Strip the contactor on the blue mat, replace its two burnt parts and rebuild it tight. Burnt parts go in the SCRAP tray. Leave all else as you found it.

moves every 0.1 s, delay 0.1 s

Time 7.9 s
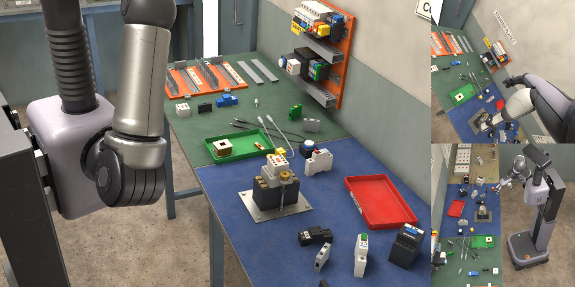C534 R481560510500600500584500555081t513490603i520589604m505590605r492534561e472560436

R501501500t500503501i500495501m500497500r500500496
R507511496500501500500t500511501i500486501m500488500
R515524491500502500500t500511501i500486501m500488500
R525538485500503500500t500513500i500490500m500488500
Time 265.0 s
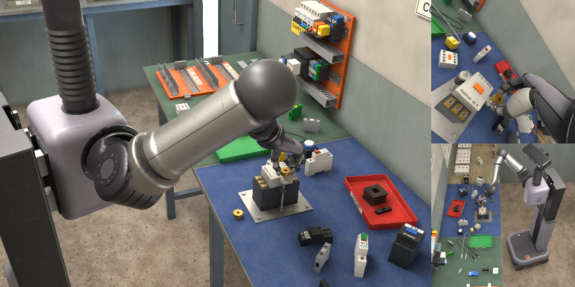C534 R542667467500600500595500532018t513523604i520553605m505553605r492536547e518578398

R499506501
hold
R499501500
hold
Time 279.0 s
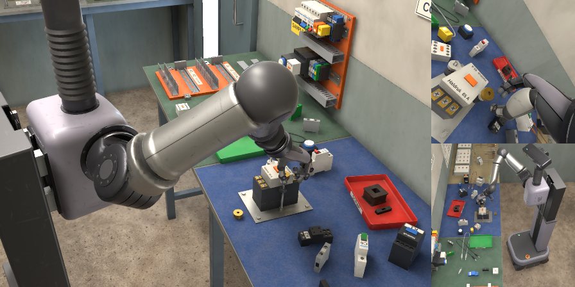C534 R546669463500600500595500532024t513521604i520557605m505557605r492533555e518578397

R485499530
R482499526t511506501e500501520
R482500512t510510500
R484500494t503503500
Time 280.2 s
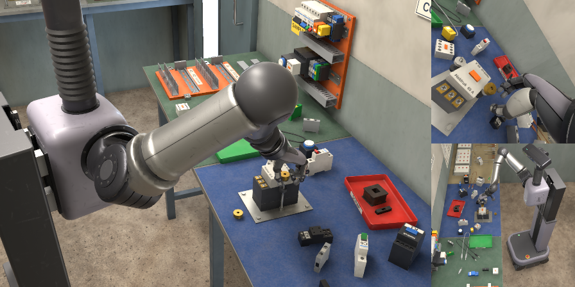C534 R544669460500600500595500532024t513521605i520558605m505556605r492533555e518578395

R498500530
R492499532
R485498530
R482498526t511506500
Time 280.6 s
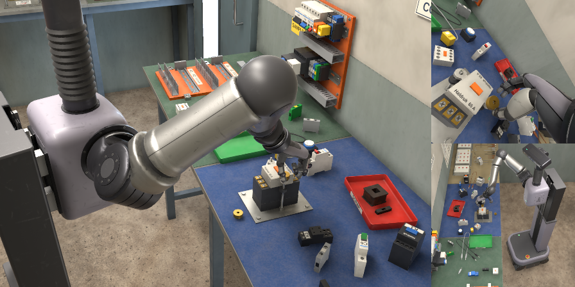C534 R545670468500600499595501532029t503516604i520558605m506558605r492533555e518578403

R482499512t511510500
R484500495t503504500
R490499479t499500500e500499481
R498499474
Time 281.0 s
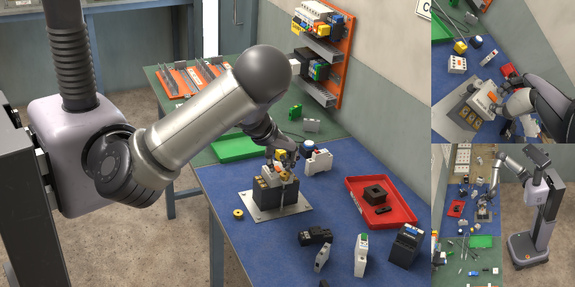C534 R539670473500600499595500532023t515522605i520558605m506558605r492533555e517577408

R508500483
R513501491
R510500496m498492498
Rm498494498
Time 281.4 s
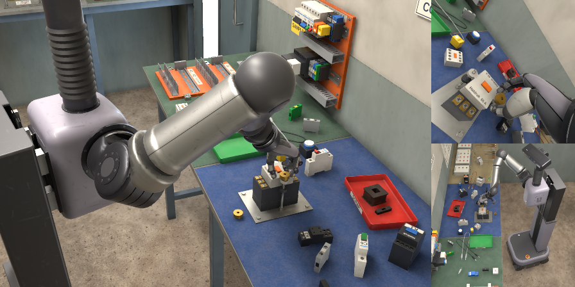C534 R540670467500600500595500532026t513521605i520558605m506561606r492533555e518577401

Rm499499500
R499500502m500501500
hold
R499500498
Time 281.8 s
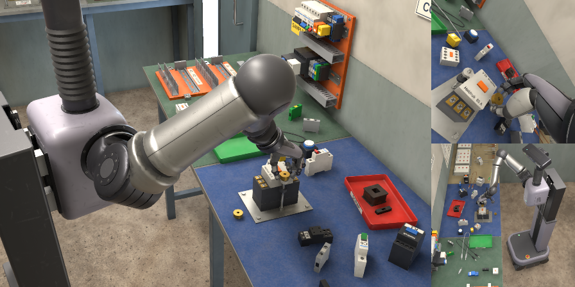C534 R542670467500600500595500532024t513521605i520558605m505557605r492533555e518577401

R498499487
R499499477
R506499480
R513499493
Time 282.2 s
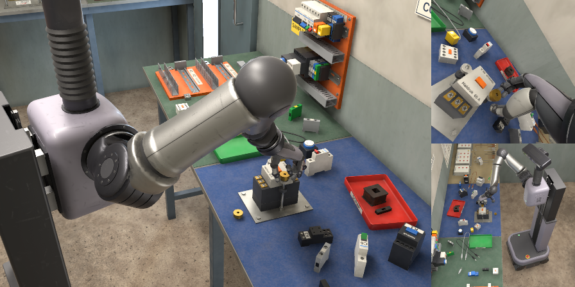C534 R542670463500600500595500532025t513521605i520560606m505558605r492533555e518577397

R513499510
R506500523
R496500532
R489499533
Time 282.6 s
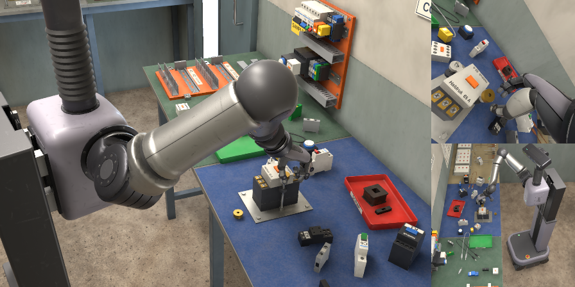C534 R546670464500600500595500532024t513521605i520558605m505558605r492533555e518578398

R482498529t507502500
R478498523t515506501
R481500506t511508500
R487500487t502503500
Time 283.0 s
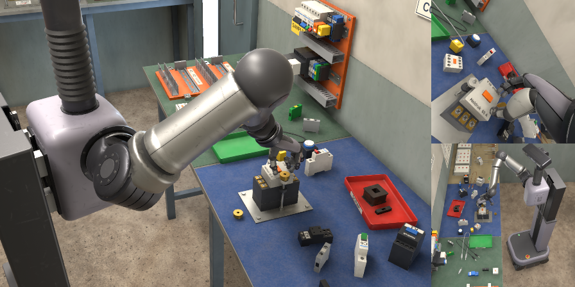C534 R540669473500600499595500532026t512519605i520558605m505558605r492533555e518577408

R496499472t499500500e500500474
R504499466t497499500
R511500467
R514500472m498491498
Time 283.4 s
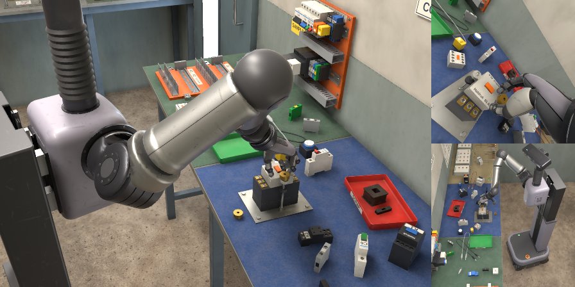C534 R539669468500600500595500532028t514521605i520558605m507566607r492533555e517577401

R516500485
R516499502i499495499m500499500
R510500520i500499500
R501500528
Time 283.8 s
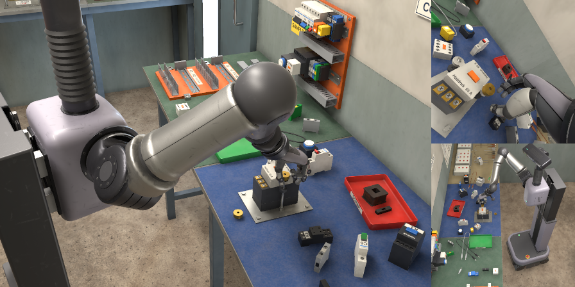C534 R544669461500600500595500532024t513521605i520558605m505557605r492533555e517577395

R490500519i500501500
R485499507
R487499502t508504500
Rt507505499
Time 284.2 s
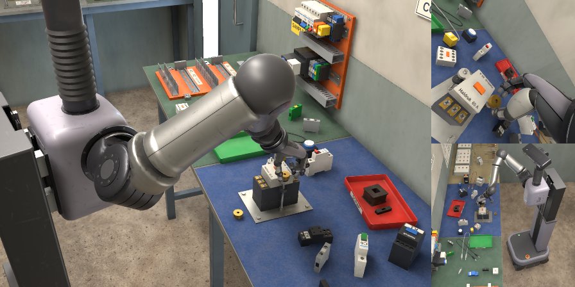C534 R543670467500600499595500532027t508518605i520558605m505557605r492533555e518577402

Rt502502500
hold
Rt498499500
R499497500t499494500i500505500m500506500
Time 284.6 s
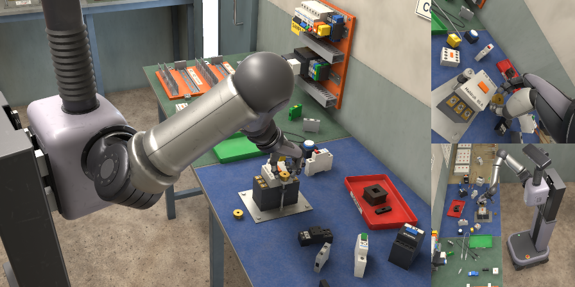C534 R542670467500600500595500532024t514521604i520558605m505557605r492533555e517577402

R498486500500501500500
R496477500500503500500
R489475499500507500500
R479483497500514500500
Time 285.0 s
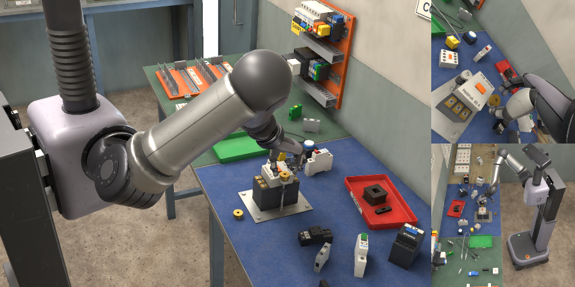C534 R541666467500600500595500530034t513516604i520563605m505563605r492533555e516575401

R466497494500524500500
R457511493500531500500
R454525492499532500500
R458536493499530500500
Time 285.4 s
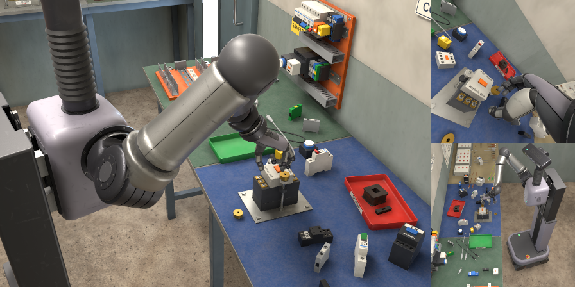C534 R531663465500600500600500505035t513515604i520563605m505563605r492533555e511570406

R465545494500525500500
R472548495500521500500
R479545496500516500500
R484537497500511500500e508528532
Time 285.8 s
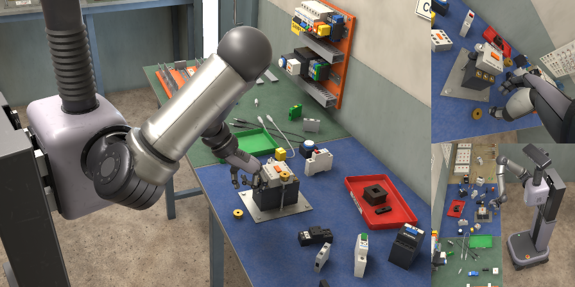C534 R518678462500600500596500472035t513515604i520563605m505563605r492533555e512576426

R490522498500506500500
hold
R498502500
hold
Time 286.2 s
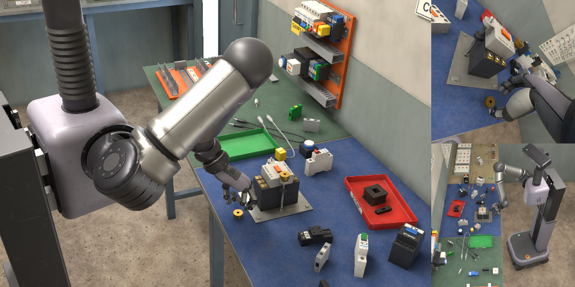C534 R514688462500600499593500463035t513515604i520563605m505563605r492533555e514583434

hold
R500508500
R500516500
R500520500
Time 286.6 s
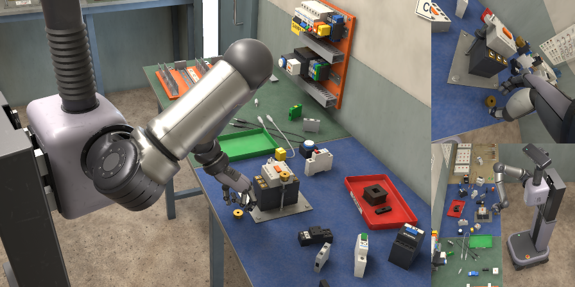C534 R514690462500600499593500463035t513515604i520563605m505563605r492533555e514584435

R500517500
R499511500501500500500
hold
R499501500
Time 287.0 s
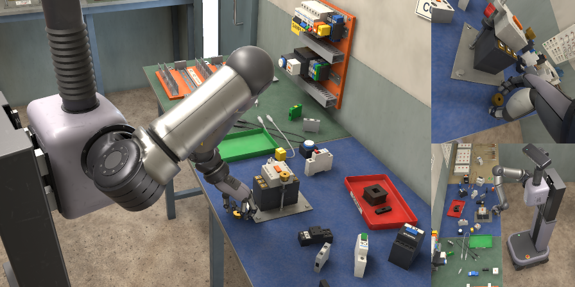C534 R514696462500600500593500463035t513515604i520563605m505563605r492533555e515589438

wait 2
Rt500505500i500495500m500495500
hold
Rt500505500i500495500m500495500
Rt500504500i500495500m500495500
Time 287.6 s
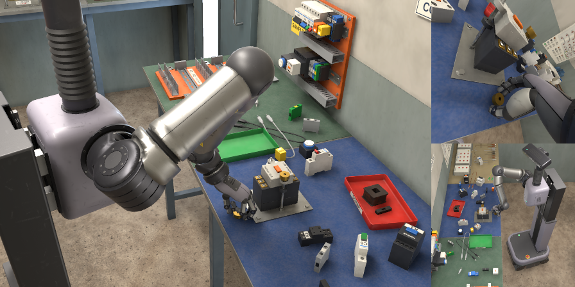C534 R514696462500600500593501463029t513519604i520559605m505560605r492533555e515589438

Rt500504500i500496500m500495500
Rt500504500i500495500m500495500
Rt499500500i500495500m500498500
Rt500502500i500499500
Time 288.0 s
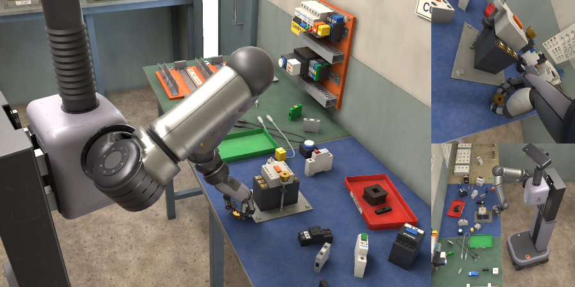C534 R514696462500600500593501463020t513522605i520555605m505555605r492533555e515589438

Rt500509498i499498499m500497499r500500499
Rt501514496i499496498m500495498r500500497
Rt501511497i499496499m500496498
Rt501511498i499494499m500494498
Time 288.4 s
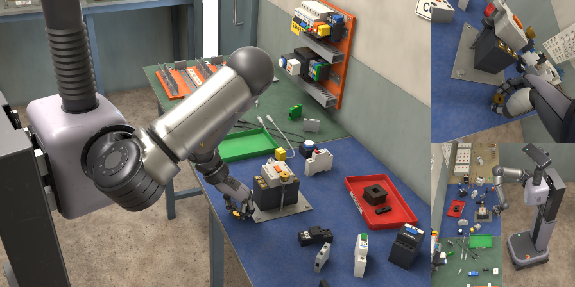C534 R514696462500600500593501463018t513523604i520554605m505555605r492534554e515589438

Rt501510498r500500498
Rt501511497i499494498r500500498
Rr500500498
Rr500500498
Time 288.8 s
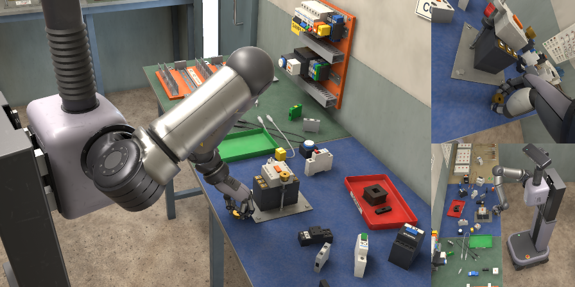C534 R514696462500600500593501463018t513523605i520553606m505554605r492534551e515589438

R499497500t501512497r500500498
R499494500r500501498
R501483502500499500500
R503467504500497500500
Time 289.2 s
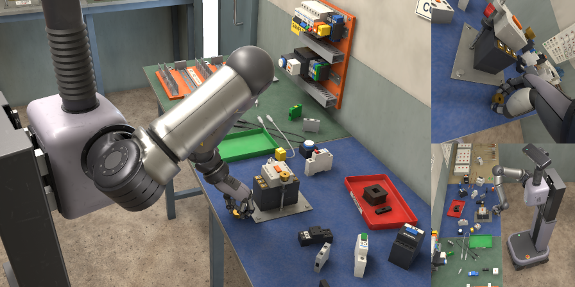C534 R514695462500600500593501463018t513523605i520554605m505554605r492534549e515589438

R507454508500493500500m500494498r500501499
R512448514500488500500
R517449520500483500500t502513496i499494498m499493497
R523453526500478500500t502515496i499493498m499492497r499501499
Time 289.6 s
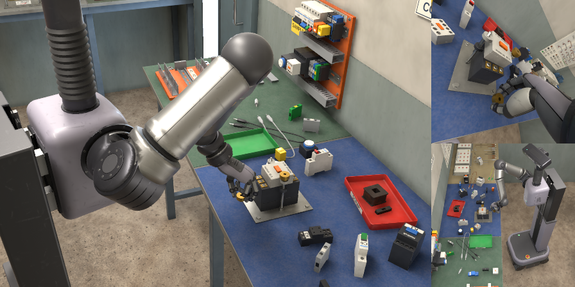C534 R516681464499600500595501470018t513523605i520554605m506554605r492535548e513578429

R528459532500473500500
R533466537500469499500
R533474537500468499500t501514496
R530482533500471499500
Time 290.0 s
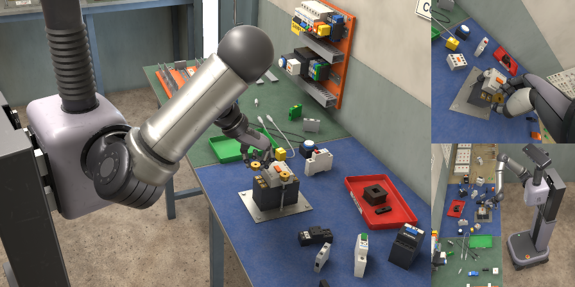C534 R526666475499600500600501501017t514524605i520554605m505554605r491536547e512573418

R522494525500478500500
R513508515500487500500
R505514507500494500500
R501510503
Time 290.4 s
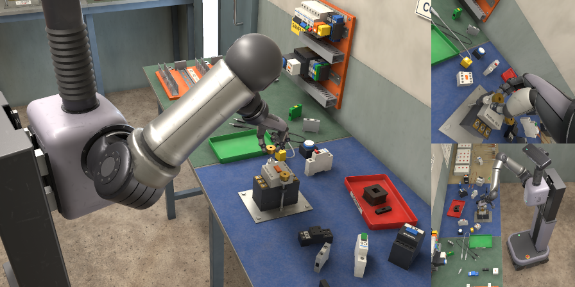C534 R535663485499600500595501530017t514524605i520554605m505554605r491536547e515575416

hold
hold
Rt500514496
hold
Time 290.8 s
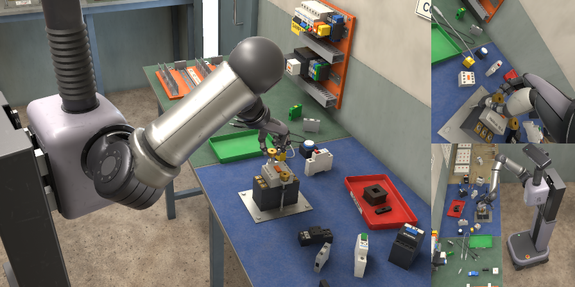C534 R535665485499600500595501532017t514524605i520554605m505554605r491536547e516576417

R499500500
R499501500
R499503500
R499505501
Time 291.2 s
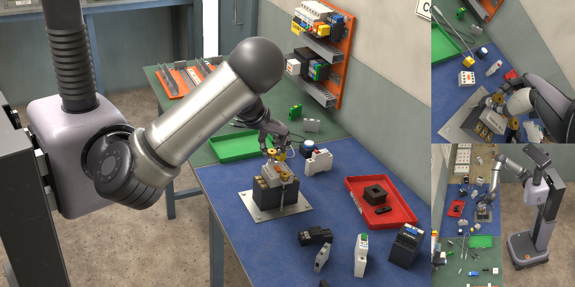C534 R535666485499600500595501532017t513524605i520554605m505554605r491536547e516577417

R499506501
R499506501
R499506500
R499504500
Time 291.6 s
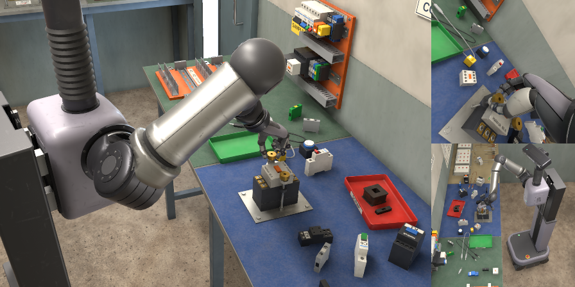C534 R535668486499600500595501532017t513524605i520554605m505554605r491536547e516578418

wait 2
Rt500510497i499495499m500495498
Rt500503500i500499500m500498500
Rt500499500i500501500m500501500
Rt500498500i500502500m500502500
Rt500498500i500503500m500503500
hold
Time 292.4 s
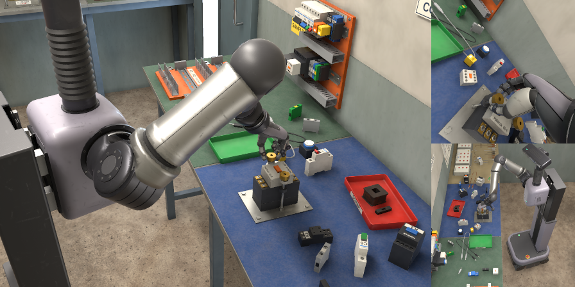C534 R535669486499600500595501531022t513521605i520555605m505555605r491536547e517578418

R499500500
Rm500501500r500499503
R499499497i500501500r501498505
R498498486r501498506
R499497478500500499500m501500500r500499505
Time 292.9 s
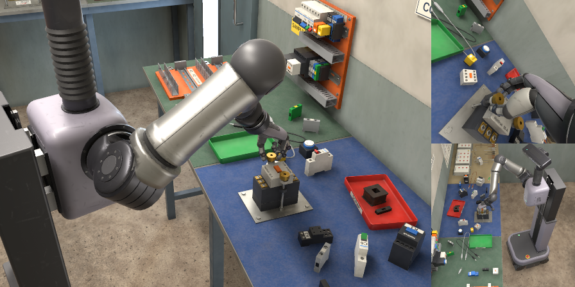C534 R535669485499600500595501531024t513520605i520557605m505558606r491535549e517578418

R506498481r500500503
R513499492
R513499508r500500501
R507500521
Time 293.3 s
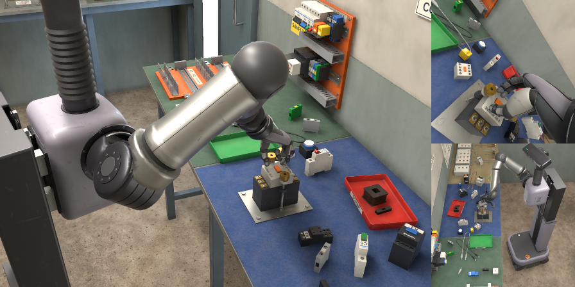C534 R537669479500600500595500531025t513520605i520558605m506558606r492534554e517577413

R497500530
R489500533r500500501
R483499530t505503500
R480499524t511508500
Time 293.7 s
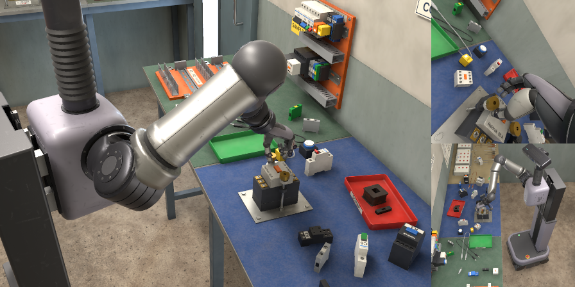C534 R538669486500600499595500531031t503514605i520558605m506558606r492534555e517579420

R482500507t507509499
R485500489t501502500
R493499475t499500500
R501499469
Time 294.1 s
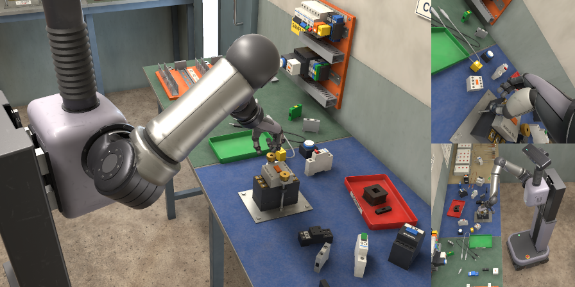C534 R532669491500600500595500532023t514522605i520558605m506558606r492534556e515578424

R509500467t499499500m499498499
R513500470m498492498
R516500481i498495499m499492498
R517499497i498493499m500498499
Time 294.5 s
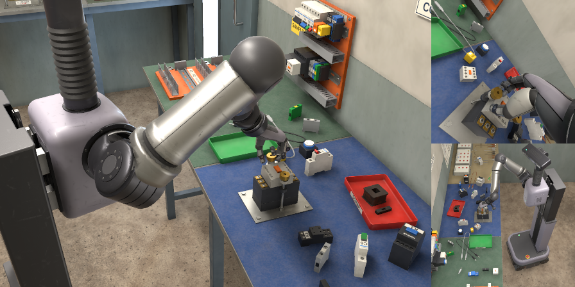C534 R535669481500600500595500532028t513521605i521563606m505559606r492534556e516576415

R513500515i499498500m500501500e504508508
R504500526
R494500532i500501500
R486499532
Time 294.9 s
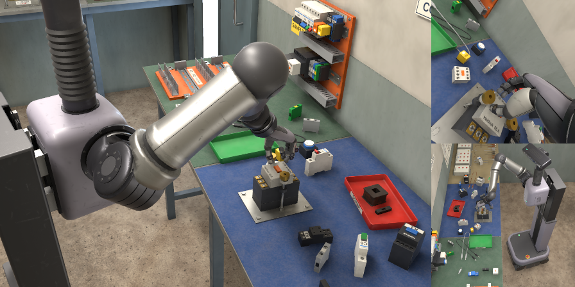C534 R540669483500600500595500531025t512520605i519557605m505558605r492534556e517578416

R480499527t509504500
R479499518t512509500
R483500500t505505499
R489499484t500501500
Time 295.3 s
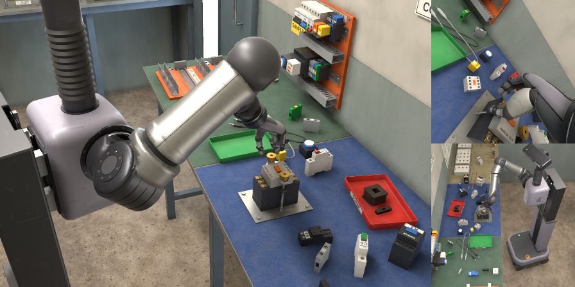C534 R534669492500600500595500532026t513520605i520558605m505558605r492534556e515579424

R498499472
R505499468
R512501468m499495499
R514501473m499491498
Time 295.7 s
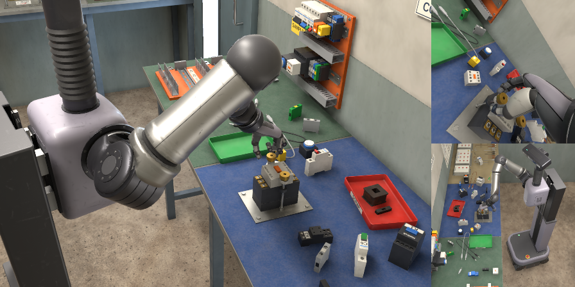C534 R533669486500600500595500532029t513521605i520560606m506566607r492534556e515577419

R516500487i499493499
R516499504m500499500
R509500521i500499500
R501500530
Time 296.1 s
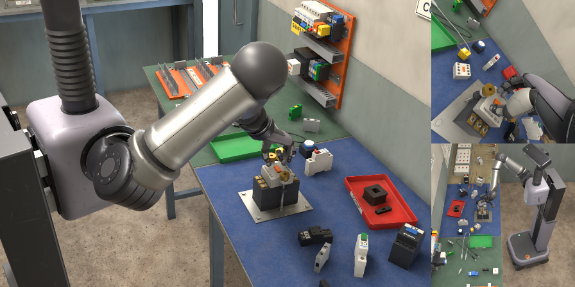C534 R538669479500600500595500532024t513521605i520557605m505557605r492534556e517577414

R491499532
R484498531
R479499524t511506500
R480500512t510510499
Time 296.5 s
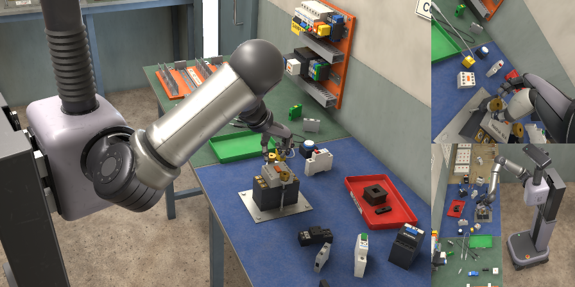C534 R537669489500600500595500532032t506513605i520558605m505557605r492534556e516579422

R485500493t502503500
R492499478
R501499469t498499500
R508500467
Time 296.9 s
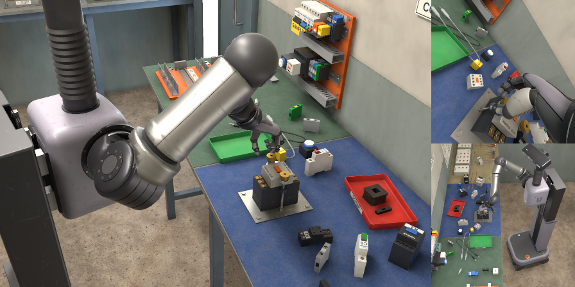C534 R532669489500600500595500532024t514521605i520558605m506558606r492534556e514577423

R513501469
R515500477m498492497
R515499494i498493499m499498499
R514500511i500498500
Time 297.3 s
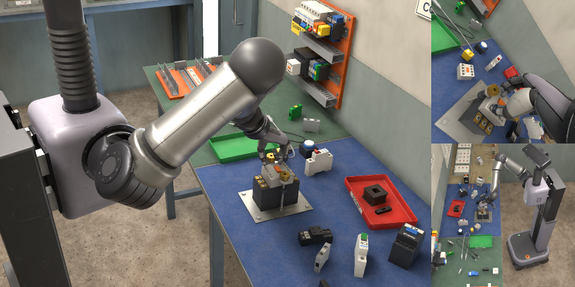C534 R536669479500600500595500532025t513521604i520559606m505558605r492534556e516576414

R506501525
R497500532i500501500
R488499532
R483498530t507503501
